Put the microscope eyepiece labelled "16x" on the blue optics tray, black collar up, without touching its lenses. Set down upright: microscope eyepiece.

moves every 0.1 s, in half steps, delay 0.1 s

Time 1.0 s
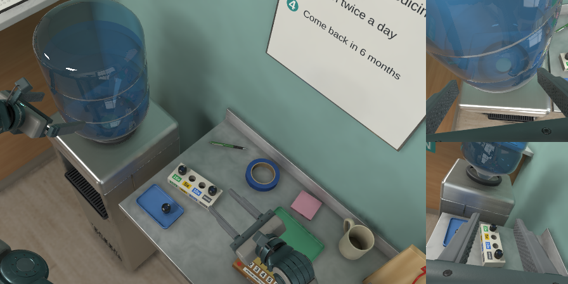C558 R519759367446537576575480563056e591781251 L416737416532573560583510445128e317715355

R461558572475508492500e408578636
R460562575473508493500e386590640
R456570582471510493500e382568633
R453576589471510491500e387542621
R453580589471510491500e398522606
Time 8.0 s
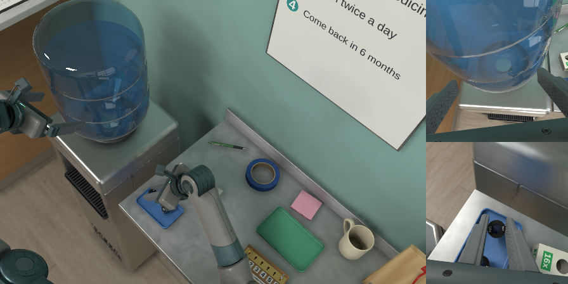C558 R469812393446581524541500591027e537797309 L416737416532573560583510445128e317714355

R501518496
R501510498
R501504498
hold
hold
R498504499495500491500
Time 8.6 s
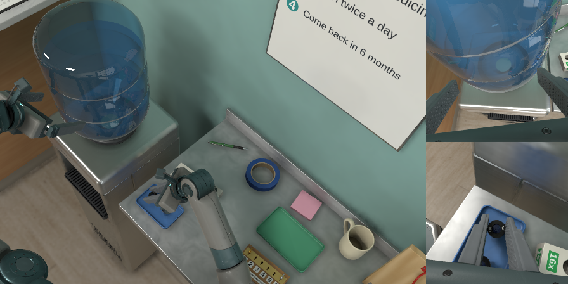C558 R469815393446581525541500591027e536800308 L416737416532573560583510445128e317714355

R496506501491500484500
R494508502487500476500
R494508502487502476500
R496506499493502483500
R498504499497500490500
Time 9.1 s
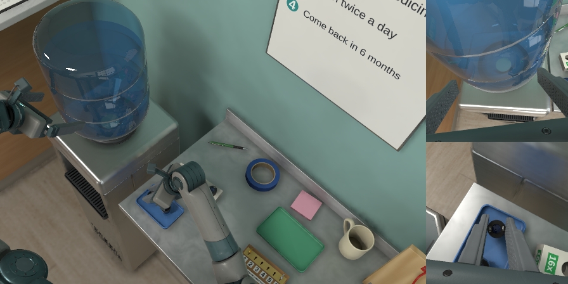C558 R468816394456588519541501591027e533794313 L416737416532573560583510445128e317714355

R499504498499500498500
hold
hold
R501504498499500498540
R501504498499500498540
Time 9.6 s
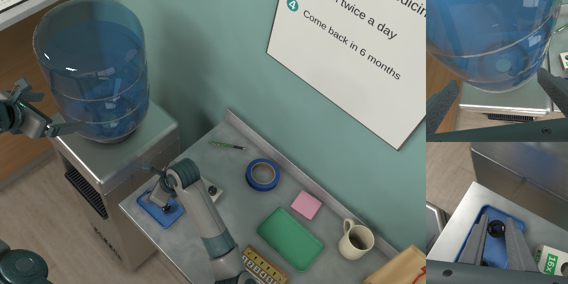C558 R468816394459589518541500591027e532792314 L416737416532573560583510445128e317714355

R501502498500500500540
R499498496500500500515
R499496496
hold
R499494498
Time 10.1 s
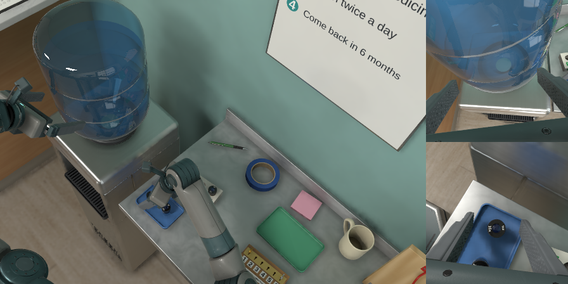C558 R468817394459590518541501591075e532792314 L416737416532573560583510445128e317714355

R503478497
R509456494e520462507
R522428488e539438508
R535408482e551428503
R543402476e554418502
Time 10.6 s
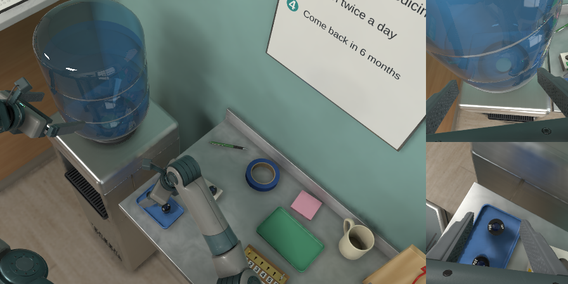C558 R469811393460590518541500591075e536787315 L416737416532573560583510445128e317714355

R545408475e552428494
R540428479e542444493
R531450483
R518472489
hold
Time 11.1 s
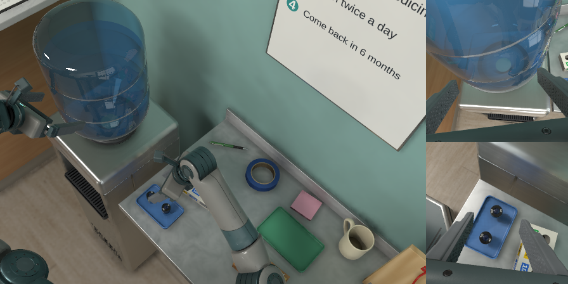C558 R479793389460590518541500591075e546772314 L416737416532573560583510445128e317715355

hold
hold
hold
hold
hold
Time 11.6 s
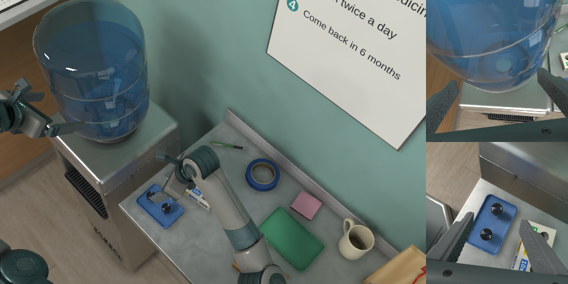C558 R479792389459590518541501591075e547772314 L416737416532573560583510445128e317715355

hold
hold
hold
hold
hold
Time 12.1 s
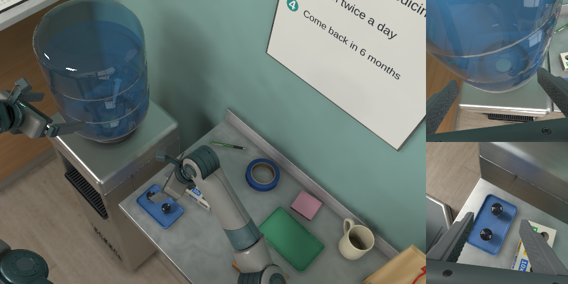C558 R479792389459590518541501591075e547772314 L416737416532573560583510445128e317715355

done
